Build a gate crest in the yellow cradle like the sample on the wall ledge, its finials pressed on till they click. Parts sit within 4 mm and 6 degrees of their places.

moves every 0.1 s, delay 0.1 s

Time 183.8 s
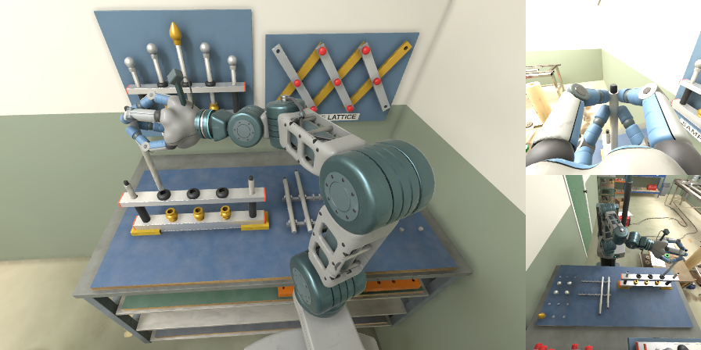C543 R432567364402508520520571567021t500481656i520500657m500521656r482500656e535551299 E496543

R500506500t501523487m503463475
R500507500t501523487m503463474
R500506500t501523487m503463474
R500506500t501523487m503463474
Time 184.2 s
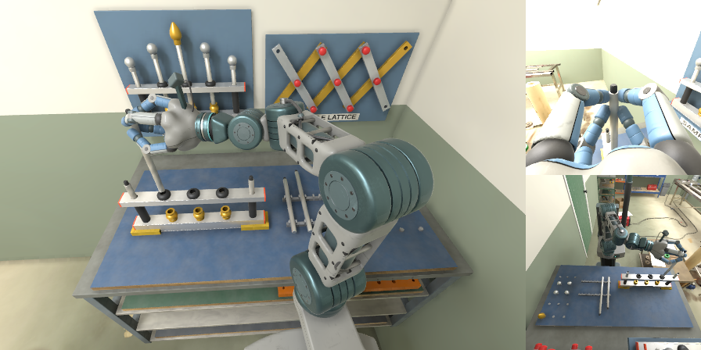C543 R432569365402509520520571567021t500481656i520500657m500521656r482500656e535551300 E496543

R500506500t501523487m503463474
R501506500t501523487m503463474
R501505500t501523487m503463474
R500505500t501523487m503463474
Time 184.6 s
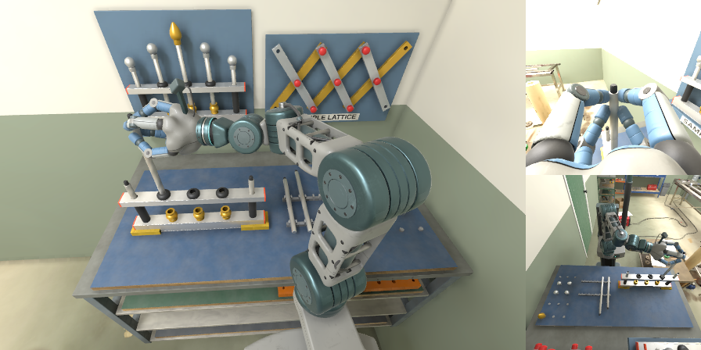C543 R432572365402509520520571567021t500481656i520500657m500521656r482500656e535550300 E496543

R500506500t501523487m503463474
R500506500t501523487m503463474
R500506500t501523487m503463474
R500506500t501523487m503463474
